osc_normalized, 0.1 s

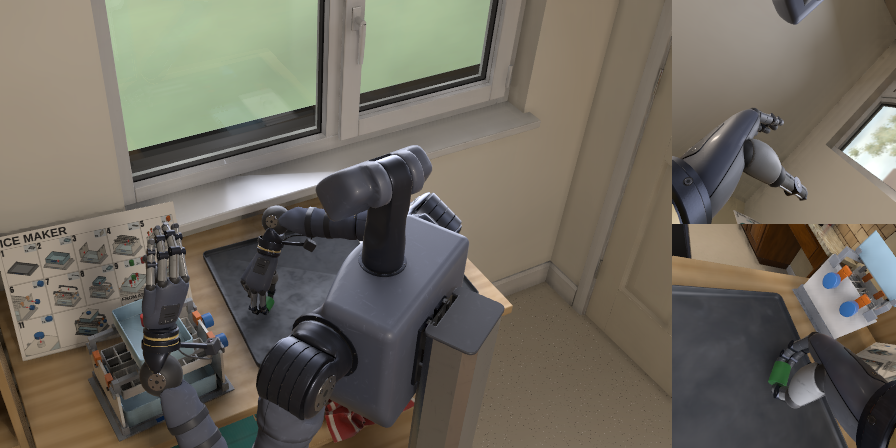R 494 -264 32, 1 -8 -100, -12 99 -8, 29, tips 14 25 124, 24 68 126, 6 70 125, -10 43 56, -22 42 51. L 393 168 589, 73 -49 47, 56 4 -83, 96, tips 15 12 123, 21 -106 124, 4 -106 125, -13 -107 122, -28 -104 102. Base. Camera -402 930 1532, 39 -66 -64, -85 -53 3

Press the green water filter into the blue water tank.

[-0.002, 0.001, -0.003, 0.000, 0.000, 0.000, 0.70, 0.000, 0.000, 0.000, 0.000, 0.000, 0.000, 0.000, 0.000, 0.000, 0.000, 0.000, 0.000, 0.000, 0.000, 0.000, 0.000, 0.000, 0.000, 0.000, 0.000, 0.000, -1.00, 0.000, 0.000, 0.000, 0.000, 0.000, 0.000, 0.000, 0.000, 0.000, 0.000, 0.000, 0.000, 0.000, 0.000, 0.000, 0.000, 0.000, 0.000]
